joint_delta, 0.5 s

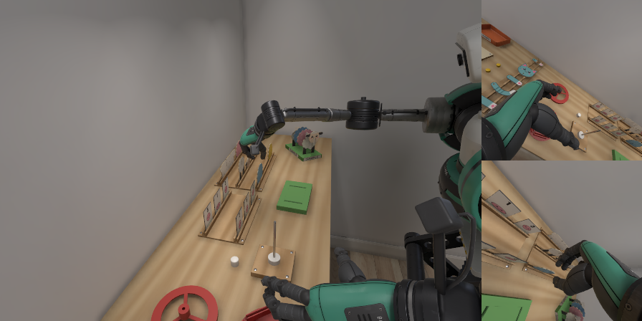R joints 97 -2 -74 56 31 -102 41, 653 -23 163, -8 -51 -86, 100 -9 -4, 20, tips 15 29 124, 23 64 126, 6 64 125, -10 40 66, -21 39 60. L joints 5 28 68 132 76 -98 61, 370 440 239, 56 -70 -45, -70 -69 20, 96, tips 15 12 123, 21 -106 124, 4 -106 125, -13 -107 122, -28 -104 102. Torso joints 180. Base. Camera 316 721 561, 42 -78 -45, -89 -46 -4

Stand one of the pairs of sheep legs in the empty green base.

R515489474477526517504501t500500500i500500500m500500500r500500500l500500500 L497500511497506495495500 T498
